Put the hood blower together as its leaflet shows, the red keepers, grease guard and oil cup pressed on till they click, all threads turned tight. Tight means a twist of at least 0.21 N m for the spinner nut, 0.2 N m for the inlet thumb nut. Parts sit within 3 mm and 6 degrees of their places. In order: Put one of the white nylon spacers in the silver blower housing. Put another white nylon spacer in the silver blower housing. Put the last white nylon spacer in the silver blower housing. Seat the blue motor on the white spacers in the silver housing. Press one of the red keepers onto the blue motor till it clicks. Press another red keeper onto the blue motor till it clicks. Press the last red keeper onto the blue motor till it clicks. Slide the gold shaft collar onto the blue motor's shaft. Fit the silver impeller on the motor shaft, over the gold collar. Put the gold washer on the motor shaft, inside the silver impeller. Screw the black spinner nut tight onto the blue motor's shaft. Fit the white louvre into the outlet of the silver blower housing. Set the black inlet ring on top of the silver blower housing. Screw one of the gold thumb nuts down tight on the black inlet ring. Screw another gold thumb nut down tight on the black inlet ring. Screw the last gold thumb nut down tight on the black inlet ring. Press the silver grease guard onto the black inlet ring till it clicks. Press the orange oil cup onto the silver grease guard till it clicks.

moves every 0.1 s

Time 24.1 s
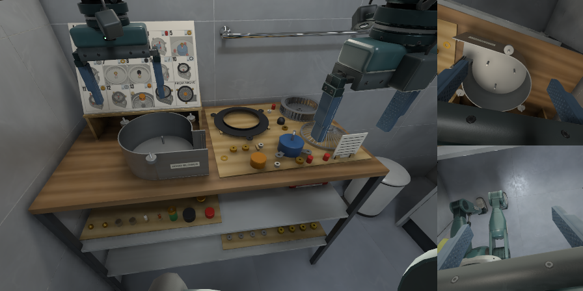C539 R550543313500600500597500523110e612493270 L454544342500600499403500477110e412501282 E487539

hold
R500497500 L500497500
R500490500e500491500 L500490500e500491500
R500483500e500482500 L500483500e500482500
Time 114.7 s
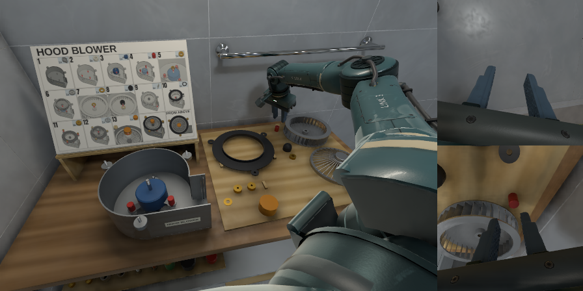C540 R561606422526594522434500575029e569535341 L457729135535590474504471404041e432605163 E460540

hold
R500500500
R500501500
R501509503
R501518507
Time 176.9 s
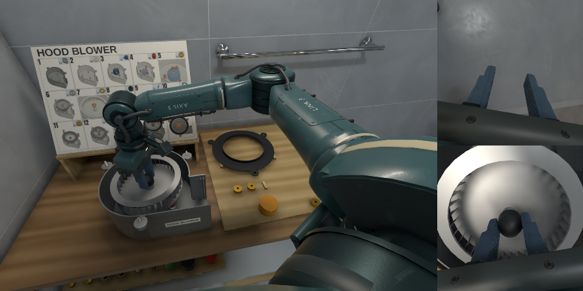C540 R451602337500600501477501403030e525539345 L457729135535590474504471404041e433606163 E460540

R500500500498553500500
R500500500498554500500
R500500499499553500500
R500500499499553500500
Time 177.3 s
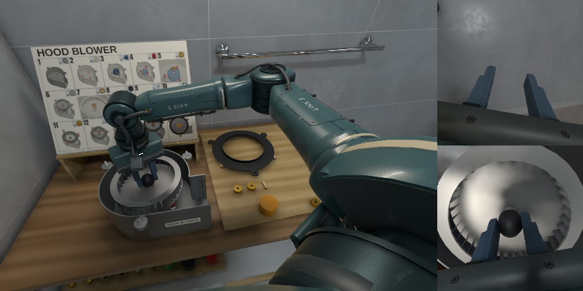C540 R451602337500600501414500449030e525540345 L457729135535590474504471404041e433606163 E460540

R500500500499553500500e501498500
R500500500499553501500
R500500500499553501500
R500500500499553501500
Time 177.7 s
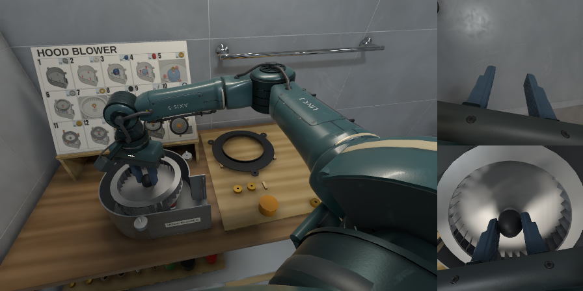C540 R451602337500600501404500526030e525540345 L457729135535590474504471404041e433606163 E460540

R500500500499553501500
R500500500499553501500
R500500500499549500500
R500500500500531500500
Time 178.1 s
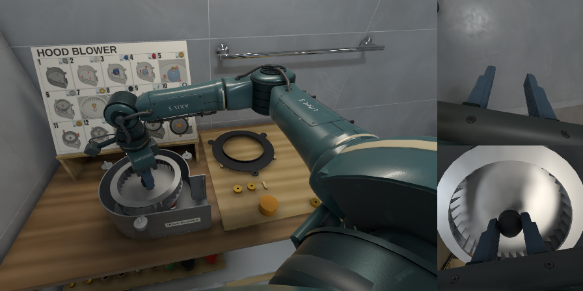C540 R451602336500600500442500582030e525541345 L457729135535590474504471404041e433606163 E460540

R500500500500511500500
hold
hold
R500500500500495501511
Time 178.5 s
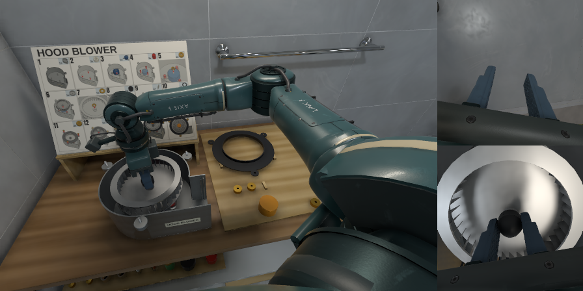C540 R451602336500600500458500591030e525541345 L457729135535590474504471404041e433606163 E460540

R500500500500486501500e500496501
R500500500500470500500
R500500500500455500500
R500500500500448500500
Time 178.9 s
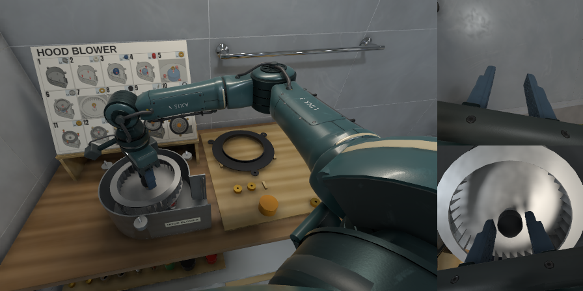C540 R451602336500600500431500572041e525539345 L457729135535590474504471404041e432606163 E460540

R500500500501446500500
R500500500501446501500
R500500500500446501500
R500500500500446500500
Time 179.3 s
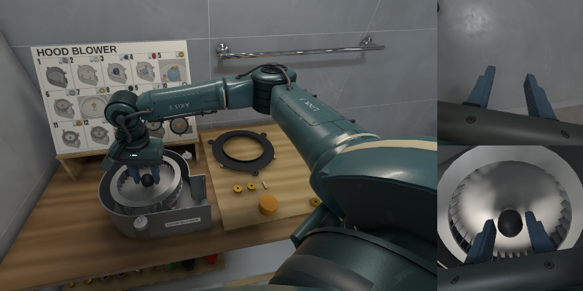C540 R451602337499600500401499490041e525540345 L457729135535590474504471404041e432606163 E460540

R500500500500446500500e498497500
R500500500500446500500
R500500500501446501500
R500500500500447501500
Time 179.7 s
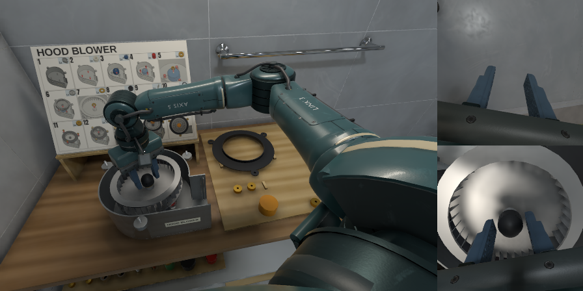C540 R451602336500600499432500427041e525539345 L457729135535590474504471404041e432606163 E460540

R500500500500447500500
R500500500500446500500
R500500500500446501500
R500500500500446501500e500497500
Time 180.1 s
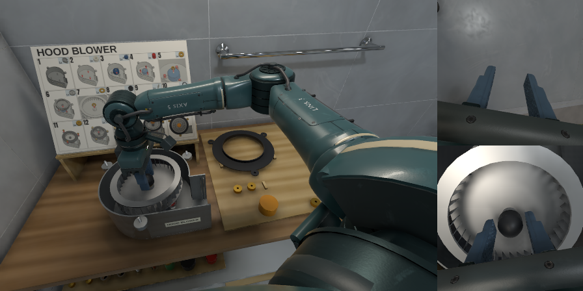C540 R451602336501600499516499401041e525540345 L457729135535590474504471404041e432606163 E460540

R500500500501446501500
R500500500501446501500
R500500500500447500500
R500500500500446500500
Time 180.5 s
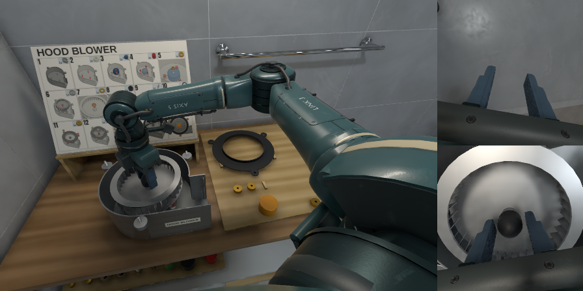C540 R451602336501600500583499444041e525539345 L457729135535590474504471404041e432606163 E460540

R500500500500446500500
R500500500500446500500
R500500500500447501500e500497500
R500500500501446501500
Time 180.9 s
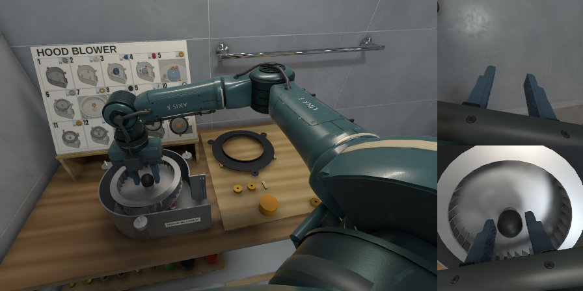C540 R451602336501600500598499521041e525539345 L457729135535590474503471404041e432606163 E460540

R500500500501446501500
R500500500500446500500
R500500500500446500500
R500500500500447500500
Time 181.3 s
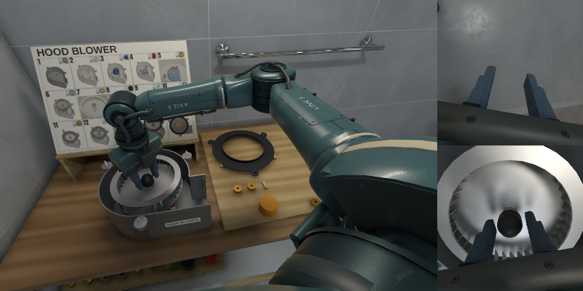C540 R451602336500600500559500581041e525539345 L457729135535590474504471404041e432606163 E460540

R500500500501450500500
R500500500501468500500
R500500500500489500500
hold
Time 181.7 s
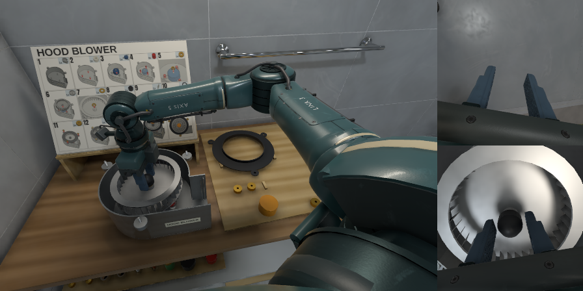C540 R451602336500600501505499600041e525539345 L457729135535590474504471404041e432606163 E460540

hold
R500500500500512500479
R500500500500524500500e500497500
R500500500500537500500
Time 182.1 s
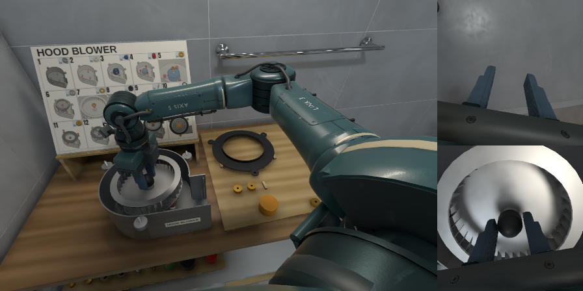C540 R451602336500600501517499598036e525539345 L457729135535590474504471404041e432606163 E460540

R500500500500547500500
R500500500500552500500
R500500500500553500500
R500500501499553499500
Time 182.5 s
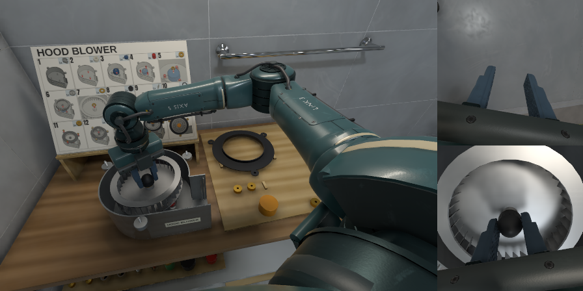C540 R451602336500600501583499556031e525539345 L457729135535590474504471404041e432606163 E460540

R500500501499553499500
R500500501500553500500e500497500
R500500501500553500500
R500500501499553499500
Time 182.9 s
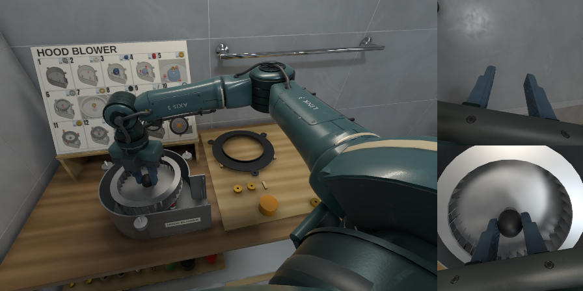C540 R451602336500600500599500489031e524539345 L457729135535590474504471404041e433606163 E460540

R500500500499553499500
R501500500500554500500
R501500500499554499500
R501500500499553499500
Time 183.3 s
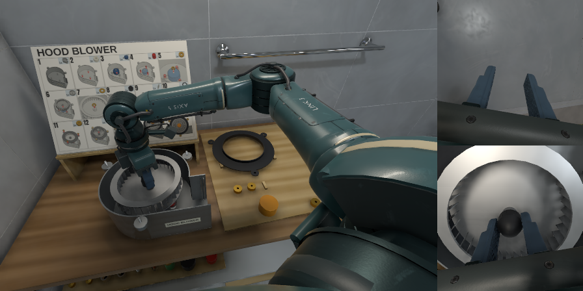C540 R451602336500600500553500415031e525540345 L457729135535590474504471404041e433606163 E460540

R501500500499553499500
R501500500499553499500e500498500
R501500500499553499500
R501500500498553499500
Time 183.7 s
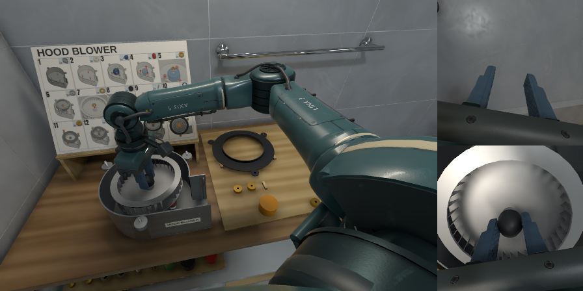C540 R451602337500600501477501403031e525539345 L457729135535590474504471404041e433606163 E460540

R501500500498554500500
R500500499499553500500
R500500499499553500500
R500500499498553500500
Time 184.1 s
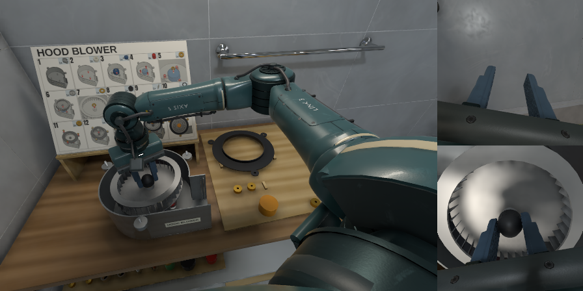C540 R451603337500600501414500450031e525540345 L457729135535590474504471404041e433606163 E460540

R500500499498553500500e501498500
R500500499499553500500
R500500500499552501500
R500500500499553501500
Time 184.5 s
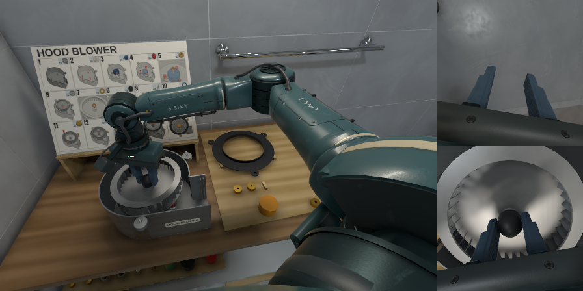C540 R451603337500600500404500526031e525540345 L457729135535590474504471404041e433606163 E460540

R500500500499553500500
R499500500500553500500
R499500500500549500500
R500500500500531501500
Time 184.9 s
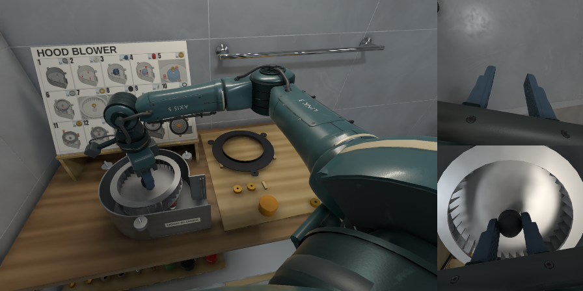C540 R451603336500600501450500586031e525541345 L457729135535590474504471404041e433606163 E460540

hold
R499500500500502500500
hold
hold
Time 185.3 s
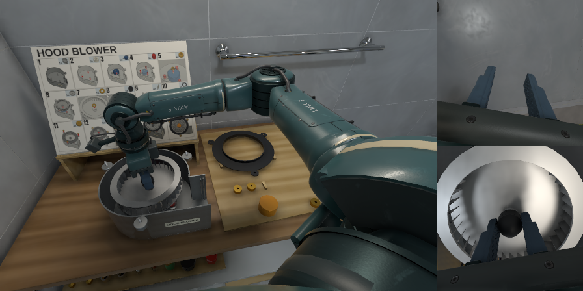C540 R451603336500600501459499591031e525541345 L457729135535590474504471404041e433606163 E460540

R499500500500494501510
R500500500500486501500
R500500500500470500500
R500500500500454500500e499496500
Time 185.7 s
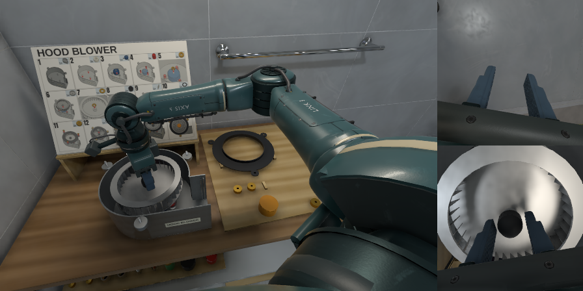C540 R451603336499600500438499579041e525541345 L457729135535590474504471404041e433606163 E460540

R500500500500447500500
R500500500500446500500
R500500500500446501500
R500500500500446501500
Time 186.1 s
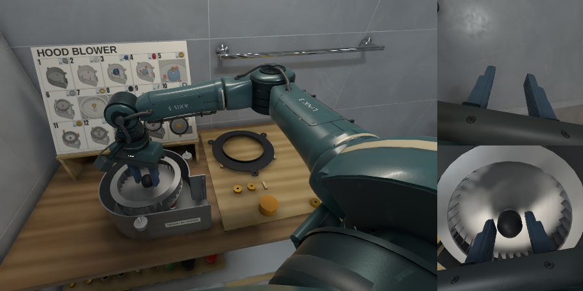C540 R451603336500600499400500510041e525540345 L457729135535590474504471404041e433606163 E460540

R501500500501446501500
R500500500501446500500
R500500500501446500500
R500500500500447500500e499497500
